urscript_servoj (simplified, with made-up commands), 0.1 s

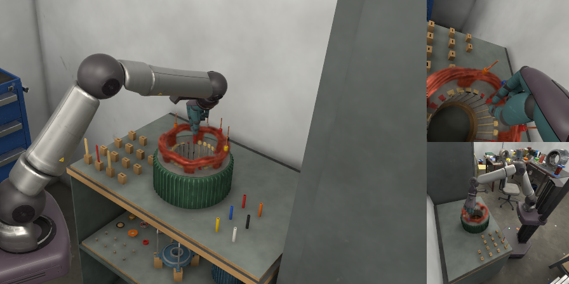R joints 1 36 13 73 32 62 -86, 603 183 203, 4 1 -100, 15 99 1, 0, tips 15 37 125, 16 56 126, 6 43 74, -10 40 65, -21 39 59. Torso joints 638. Base. Camera 18 -918 951, 43 72 -54, 88 -47 7
servoj([0.0183, 0.6288, 0.2295, 1.2674, 0.5512, 1.0742, -1.5006])
rq_move(255)
set_thumb([0.015, 0.037, 0.125])
set_index([0.016, 0.056, 0.126])
set_middle([0.006, 0.043, 0.074])
set_ring([-0.010, 0.040, 0.065])
set_little([-0.021, 0.039, 0.059])
set_torso([0.638])
set_base([0.000, 0.000, 0.0000])

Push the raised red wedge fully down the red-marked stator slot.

servoj([0.0210, 0.6564, 0.2324, 1.2945, 0.5511, 1.0344, -1.5248])
set_middle([0.006, 0.044, 0.074])
set_ring([-0.010, 0.040, 0.066])
set_little([-0.021, 0.039, 0.060])
